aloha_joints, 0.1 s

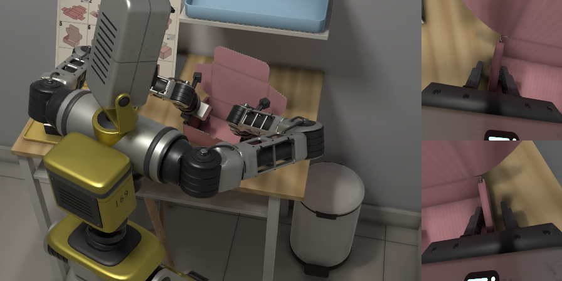R joints 79 29 -111 96 41 -64 86, 517 -124 22, 53 -7 -85, 1 -100 9, 36. L joints 68 26 -97 95 35 -72 81, 515 93 23, 54 7 -84, 0 -100 -8, 36. Torso joints 375. Base. Camera -767 -771 1457, 59 38 -71, 53 -85 -1
[1.192, 0.460, -1.696, 1.652, 0.607, -1.259, 1.406, 0.32, 1.376, 0.507, -1.936, 1.683, 0.711, -1.117, 1.494, 0.33, 0.375, 0.000, 0.000, 0.000]

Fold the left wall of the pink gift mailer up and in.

[1.182, 0.447, -1.723, 1.638, 0.560, -1.257, 1.442, 0.32, 1.356, 0.493, -1.952, 1.671, 0.654, -1.123, 1.533, 0.33, 0.374, 0.000, 0.000, 0.000]
